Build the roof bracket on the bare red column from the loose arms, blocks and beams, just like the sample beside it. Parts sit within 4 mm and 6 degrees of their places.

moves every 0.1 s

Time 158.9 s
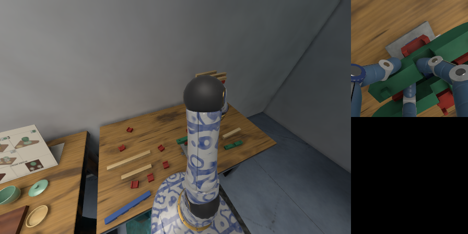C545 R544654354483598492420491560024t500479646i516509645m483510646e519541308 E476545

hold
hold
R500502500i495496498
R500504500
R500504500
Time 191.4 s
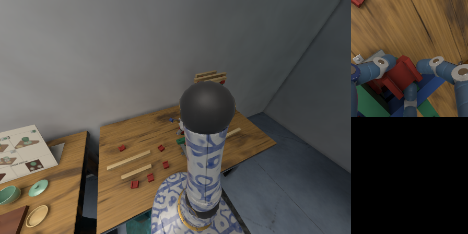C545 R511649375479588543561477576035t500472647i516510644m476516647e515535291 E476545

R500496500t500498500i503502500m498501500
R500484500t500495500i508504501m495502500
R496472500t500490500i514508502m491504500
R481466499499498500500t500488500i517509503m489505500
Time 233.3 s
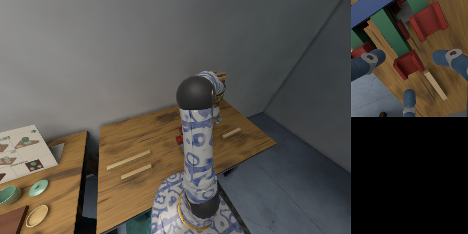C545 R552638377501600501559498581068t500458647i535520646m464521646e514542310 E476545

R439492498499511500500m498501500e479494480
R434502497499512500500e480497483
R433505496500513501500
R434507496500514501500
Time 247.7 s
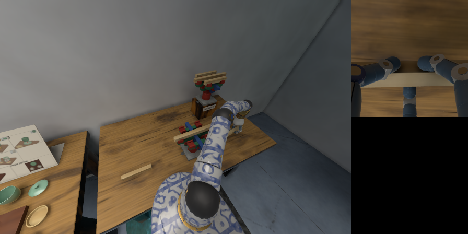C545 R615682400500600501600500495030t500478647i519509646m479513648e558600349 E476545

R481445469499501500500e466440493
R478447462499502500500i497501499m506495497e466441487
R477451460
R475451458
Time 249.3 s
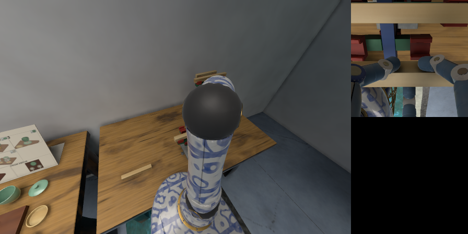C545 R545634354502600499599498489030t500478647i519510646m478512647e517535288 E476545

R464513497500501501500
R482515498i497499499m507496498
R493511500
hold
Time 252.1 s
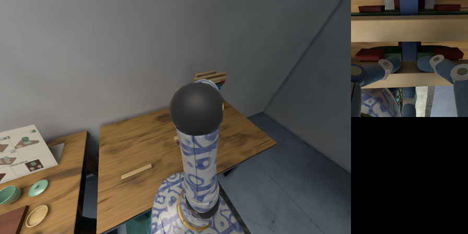C545 R538641353501600497599499487029t500478647i519510646m478512648e511536291 E476545

R501492500
Rt500503499i498499499m507497497
hold
R500499500
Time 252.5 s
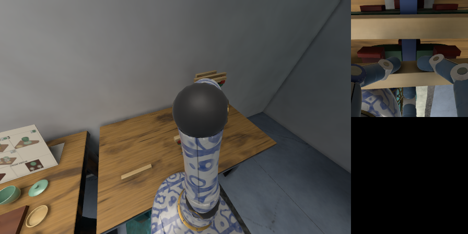C545 R538639353501600497599499487029t500478647i519509646m479513647e513535290 E476545

hold
R500500500500500499500i496501499m506495498
R499502500500500497500e493501501
R499504500501501495500
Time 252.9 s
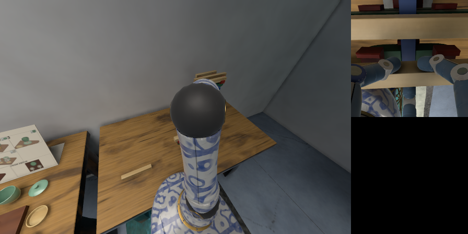C545 R538640353503600497599497487029t500479647i519509646m478513648e512536290 E476545

R499505499
R500505499
R500505500
R500504500
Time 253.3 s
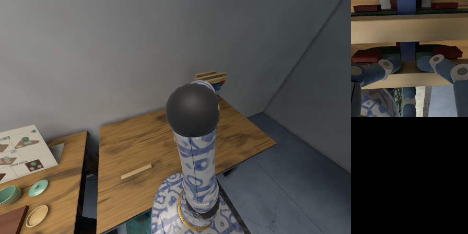C545 R537642353506600498599494486029t500479647i519509646m478512648e510536290 E476545

R500502500
R500501500
hold
hold
R500501500
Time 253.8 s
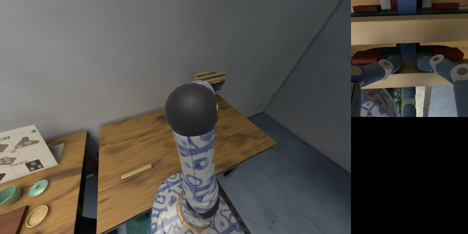C545 R537643353506600498599494486029t500479647i519509646m478512648e509536291 E476545

R500503500
R500504500
R500503500
Ri496502499m507495497
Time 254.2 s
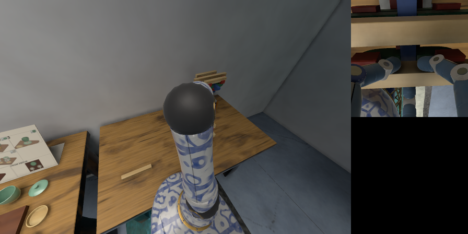C545 R537644353506600498599494486029t500479647i519509646m478512648e508537292 E476545

R500500500
hold
hold
R501500500t500501500i498501500m503497499
R501499500t500499500i500499500m501500500
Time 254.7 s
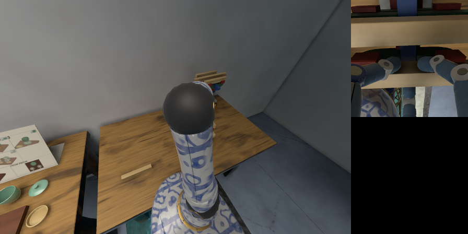C545 R538645353506600498599494486030t500478647i518510646m478512648e508537292 E476545

Ri501501500m499501500
R500499501t500498500i502501500m499501500
Rt500498500i502502500m498501500
R500497500t500497500i503502500
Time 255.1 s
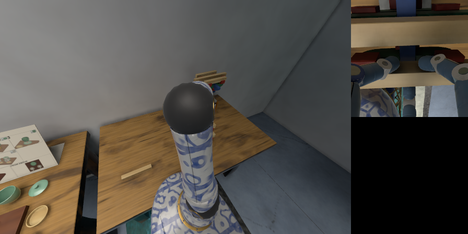C545 R538644353506600498599494486033t500477647i520510646m476514648e508537292 E476545

R500486500t500492500i507505500m495503499
R499474499t500487500i512507501m491505499
R493476494499500500500t500484500i515509501m487508499e540491473
R487484489t500486500i513508500m488507499e576495473
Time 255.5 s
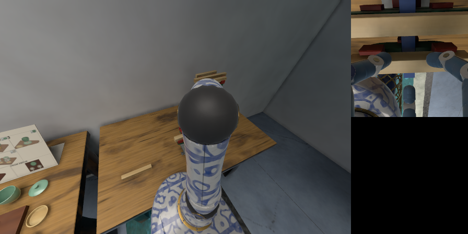C545 R536636353506600498599494486058t500463647i531517647m467519647e518534285 E476545

R485487488e579501476
R486484489e551504480
R475489481500500500500t500498500m499501500
R460498470500500501500
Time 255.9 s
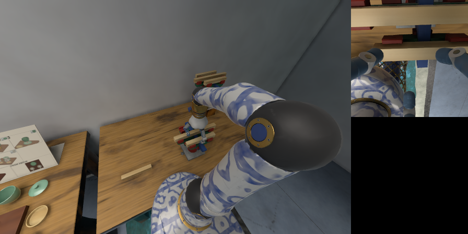C545 R529631346506600498599494486076t500455647i539523647m460523647e543535275 E476545

R452505463
R448509462500499502500e509502493
R446514466e499500502
R446519470499499502500e485496509
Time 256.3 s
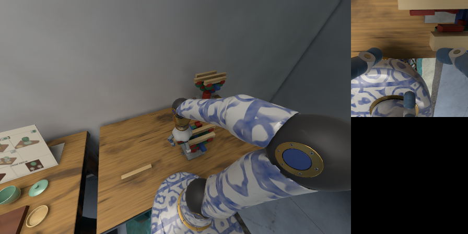C545 R508634331505600499599495487076t500454647i539523647m460523647e546536272 E476545

R444524475e470493515
R443527480499500503500e457493516
R443530485500500503500
R444532489500499503500
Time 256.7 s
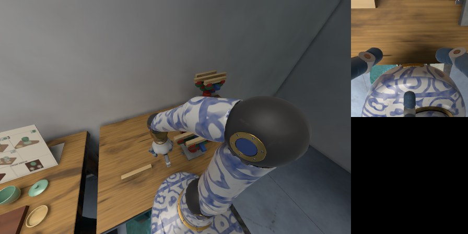C545 R484645322504600499599496488076t500454647i539523647m460523647e528533278 E476545

R445534493500499503500
R445536497
R446537499501500503500
R446538500e435521505
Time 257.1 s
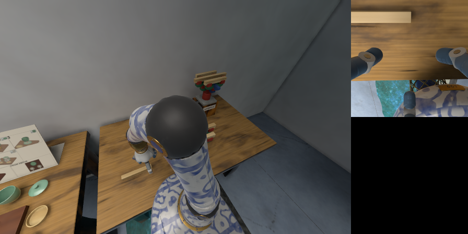C545 R464658320503600499599497489076t500454647i539523647m460523647e499537282 E476545

R450536500501499503500
R455534500
R466530500
R478524500
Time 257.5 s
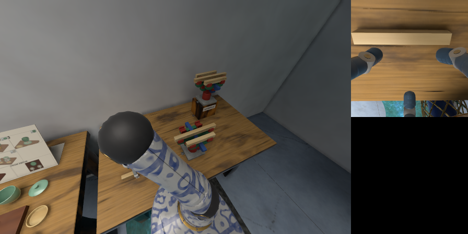C545 R443674319502600500599498490076t500454647i539523647m460523647e478548284 E476545

R488516501
R496508501
hold
hold
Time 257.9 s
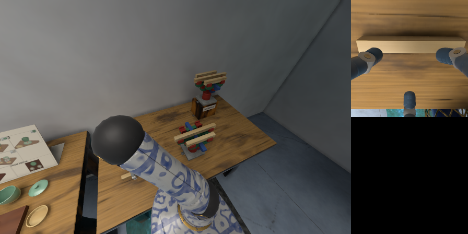C545 R439678319501600500599499489076t500454647i539523647m460523647e474550285 E476545

R500502502t500501500
R498515508t500507500i495497500m505497500
R497529513500501500500t500512500i490494500m510494500
R498532510t500513500i490494500m510494500
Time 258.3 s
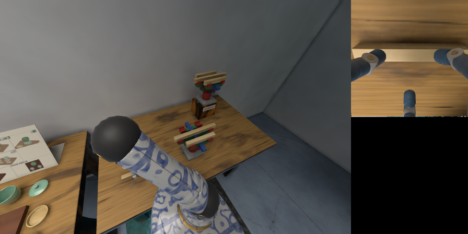C545 R439685322501600500599499489065t500460647i535520647m464521647e470555289 E476545

R499527503t500513500i489494500m511494500
R500521500t500513500i489494500m511494500
R500517500t500506500i489494500m511494500
R501510500t500506500i495497500m505497500
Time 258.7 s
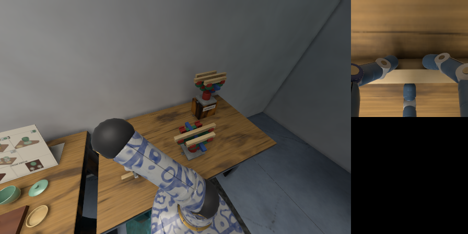C545 R438694323501600500599499488035t500476647i522513647m477514647e465561293 E476545

Ri496497500
Rt500504498i496498498m505497497
hold
Rt500505498i495499498m508495497
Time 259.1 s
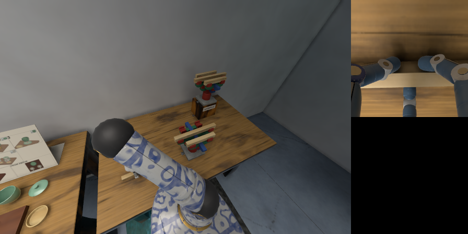C545 R438695323500600500599500488030t500478646i519510646m478513647e464561294 E476545

Rt500504499i496500499m506496498
hold
Ri496501499
R500497500
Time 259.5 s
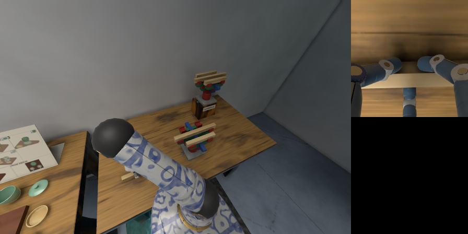C545 R438695323500600500599500488029t500480646i519510646m478513647e464561294 E476545

R500485500
R502470502
R509456510
R518448521
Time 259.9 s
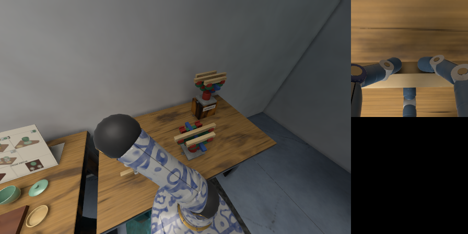C545 R441681326500600500599500489029t500480646i518510646m478513647e471554290 E476545

R525446529
R530449534499501499500
R533452537
R534453538
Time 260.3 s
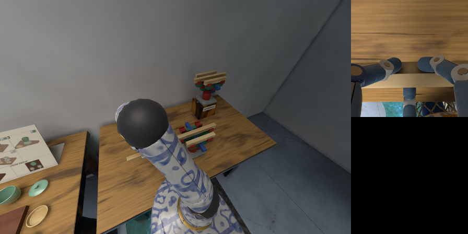C545 R453660340500600500599500488029t500480646i518510646m478513647e486544290 E476545

R535453538
R537455538500501499500
R540458538
R544462537499501499500t500501500m508496498
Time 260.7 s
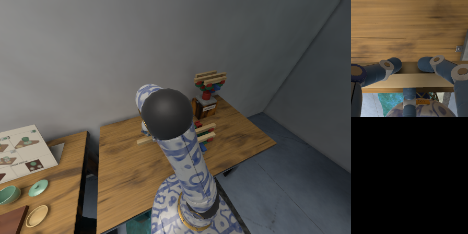C545 R469641356500600499599500487029t500480646i518510646m478513647e498539291 E476545

R549468536
R553474534
R558483530
R562491527500501499500
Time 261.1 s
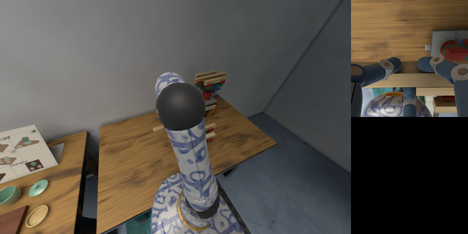C545 R493632370500600499599500487029t500479646i518510646m478513647e504538296 E476545

R563499524
R564504521
R560507518500500499500
R553510515
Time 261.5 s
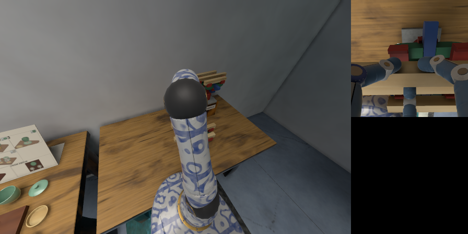C545 R518634379500600498599500486029t500479646i518510646m478513647e508540304 E476545

R536514511
R519516506
R506511502
R501504500
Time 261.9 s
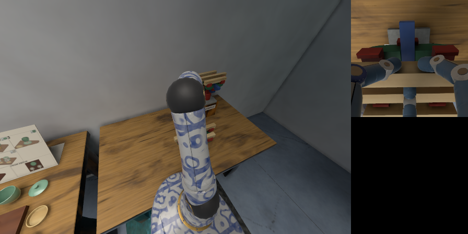C545 R526639381501600498599499486029t500479646i518510646m478513648e508543310 E476545

hold
hold
R499502500499500499500
R497505499497499500500
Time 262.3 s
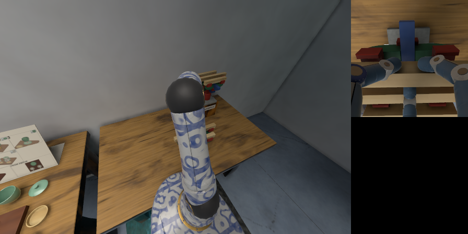C545 R526640381501600497599498486029t500479646i518510646m478513648e508543310 E476545

R497506499
R499505500
R500505500
R500504500
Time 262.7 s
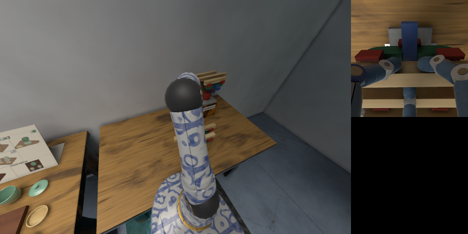C545 R525642381501600496599499487029t500479646i518510646m478513647e507544312 E476545

R500502500
hold
hold
R500502500
R500504500
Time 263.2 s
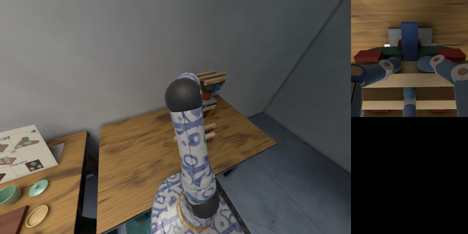C545 R525643381501600496599499487029t500479646i518510646m478513648e507545313 E476545

R500504500
R500503499
hold
R500500500
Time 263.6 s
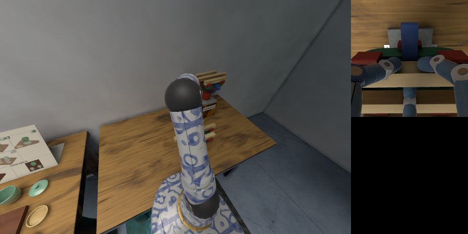C545 R525644381501600496599499487029t500479646i518510646m478513648e507545313 E476545

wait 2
Ri498501500m506497498
R500499500t500501500i499500500m502499499
Rt500499500i501500500m499500500
R500499501t500498500i501501500m499501500
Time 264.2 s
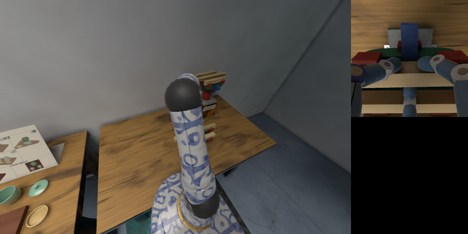C545 R525644381501600496599499487030t500479647i519510646m477514648e507545313 E476545

Rt500497500i502502500m499501500
R500496500t500497500i502502500m498501500
R500485500t500494500i505503500m496502499
R498472500t500489500i510506500m492504499
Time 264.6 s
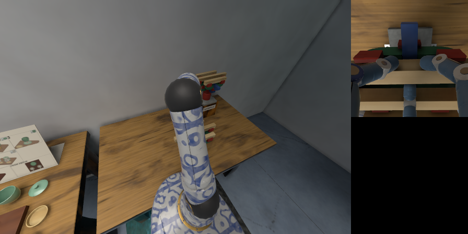C545 R525642381501600496599499487037t500475647i522512646m475515648e508544312 E476545

R492458501t500485500i514508500m489506499
R485448501t500483500i516509501m486508500
R474446502t500485500i513508500m488507500
R464450504m493504500
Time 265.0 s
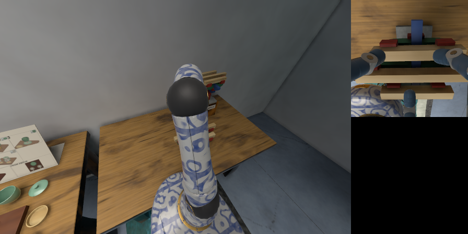C545 R519622381501600496599499487074t500455647i538522647m461523647e509541305 E476545

R458460505
R458471504
R465485503
R475496502
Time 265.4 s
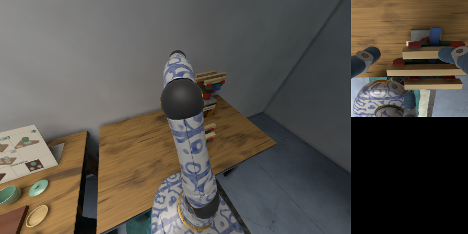C545 R502609383501600496599498487082t500451647i542524646m458525647e505541304 E476545

R487501501
hold
R499500500500500500500
hold
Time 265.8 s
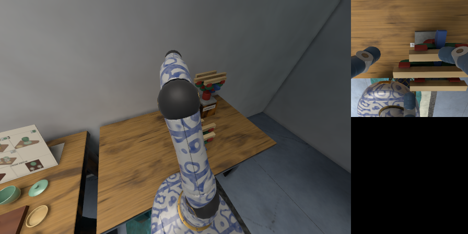C545 R499609383501600496599498487082t500451647i542524646m458525647e504542305 E476545

hold
R501500500
hold
hold
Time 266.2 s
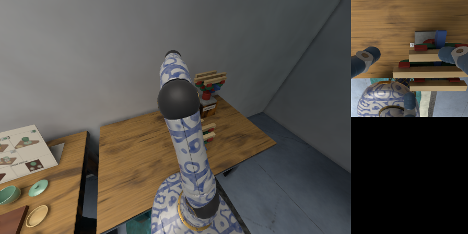C545 R499609383501600496599498487082t500451647i542524646m458525647e504542305 E476545

hold
hold
hold
hold
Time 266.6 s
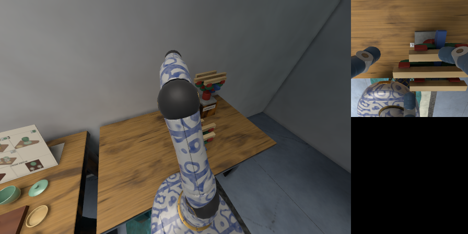C545 R499609383501600496599498487082t500451647i542524646m458525647e504542305 E476545

hold
hold
hold
hold
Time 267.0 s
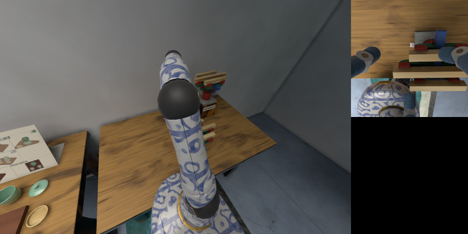C545 R499609383501600496599498487082t500451647i542524646m458525647e504542305 E476545

done
